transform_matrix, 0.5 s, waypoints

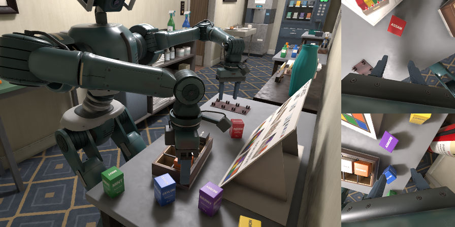R 520 -229 149, 1 0 -100, 59 -81 1, 64. L 439 286 150, 0 -1 -100, -74 -67 0, 53. Base. Camera 732 -622 516, -48 76 -44, 84 55 2
right matrix: 0.807 0.590 0.007 0.520 0.590 -0.807 -0.002 -0.229 0.004 0.006 -1.000 0.149; gripper: 0.064
left matrix: 0.670 -0.742 -0.001 0.439 -0.742 -0.670 -0.005 0.286 0.003 0.004 -1.000 0.150; gripper: 0.053
base: 0.000 0.000 0.000

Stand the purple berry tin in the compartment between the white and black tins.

right matrix: 0.999 -0.037 0.005 0.555 -0.037 -0.999 0.001 -0.194 0.005 -0.001 -1.000 0.129
left matrix: 0.671 -0.742 0.001 0.439 -0.742 -0.671 0.003 0.292 -0.002 -0.002 -1.000 0.147
